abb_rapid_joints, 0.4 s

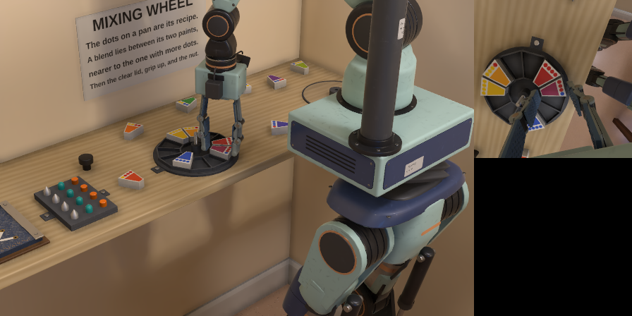R joints -13 33 8 134 -19 13 98, 347 118 44, 1 1 -100, -87 -50 -1, 56. Torso joints 421. Base. Camera -773 1053 861, 65 -57 -51, -66 -75 1
MoveAbsJ [-13.0,33.4,7.8,134.3,-19.0,12.6,98.2], vmax, fine, tool0;
g_MoveTo 56.2;
Set_torso [420.9];
Set_base [0.0,0.0,0.0];

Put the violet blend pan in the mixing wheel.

MoveAbsJ [-6.0,26.5,11.7,134.4,-16.0,19.5,93.5], vmax, fine, tool0;
Set_base [-0.1,0.0,0.0];
